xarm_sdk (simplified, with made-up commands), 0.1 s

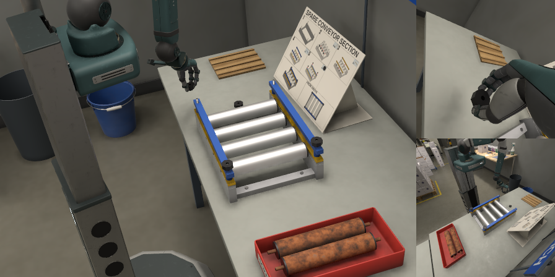R 392 253 125, 0 1 -100, 82 57 1, 27, tips 15 27 124, 24 69 125, 7 68 125. Base. Camera -207 -1425 1220, 28 75 -60, 89 -44 -12
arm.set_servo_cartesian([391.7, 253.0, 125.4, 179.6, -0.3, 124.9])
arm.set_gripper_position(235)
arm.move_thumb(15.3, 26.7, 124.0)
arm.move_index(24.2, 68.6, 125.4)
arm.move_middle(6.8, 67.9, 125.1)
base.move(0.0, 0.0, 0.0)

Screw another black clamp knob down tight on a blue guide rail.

arm.set_servo_cartesian([385.4, 230.3, 157.3, 180.1, -0.4, 122.9])
arm.set_gripper_position(106)
arm.move_thumb(17.3, 45.8, 118.0)
arm.move_index(22.8, 59.3, 122.8)
arm.move_middle(6.4, 57.9, 121.7)
